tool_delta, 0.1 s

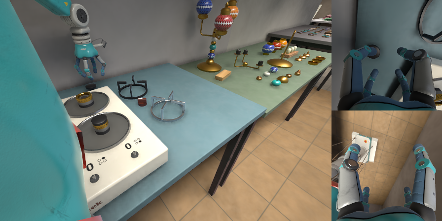R 407 -8 -234, 0 100 1, 15 1 -99, 126, tips 0 -73 123, 72 0 123, 0 72 123, -72 0 123. L -318 259 596, 0 100 -1, 98 0 18, 60, tips 0 37 123, 36 0 123, 0 -36 123, -36 0 123. Base. Head 52 38. Camera 340, 0 61 79, 100 0 0

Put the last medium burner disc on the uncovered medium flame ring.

R500500500 L522469519500500500501t500500500i500500500m500499500r499500500 B500500500 E499500
